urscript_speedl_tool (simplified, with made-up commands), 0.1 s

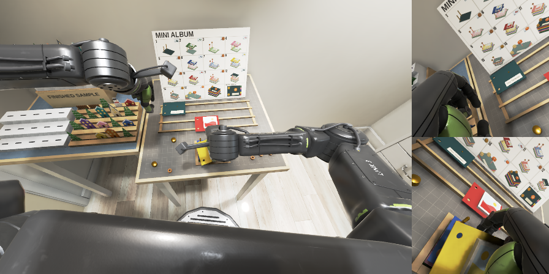R 24 495 284, 4 100 2, -10 -2 99, 81, tips 15 -4 124, 24 91 125, 7 92 125, -10 40 67, -21 39 59. L -172 348 352, 0 100 0, 14 0 -99, 10, tips 18 -29 107, 18 -64 108, 6 -44 74, -10 -40 66, -21 -39 59. Base. Head 5 57. Camera 548, 0 83 55, 100 0 0

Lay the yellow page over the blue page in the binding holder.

right: speedl(in_tool([0.000, 0.000, 0.000, 0.00, 0.00, 0.00]), a=5)
right: rq_move(80)
right: set_thumb([0.000, 0.018, 0.001])
right: set_index([0.000, 0.000, 0.000])
right: set_middle([0.000, 0.000, 0.000])
right: set_ring([0.000, 0.000, 0.000])
right: set_little([0.000, 0.000, 0.000])
left: speedl(in_tool([0.000, 0.000, 0.000, 0.00, 0.00, 0.00]), a=5)
left: rq_move(229)
left: set_thumb([0.000, 0.000, 0.000])
left: set_index([0.000, 0.000, 0.000])
left: set_middle([0.000, 0.000, 0.000])
left: set_ring([0.000, 0.000, 0.000])
left: set_little([0.000, 0.000, 0.000])
set_base([0.000, 0.000, 0.00])
set_head([0.00, 0.00])
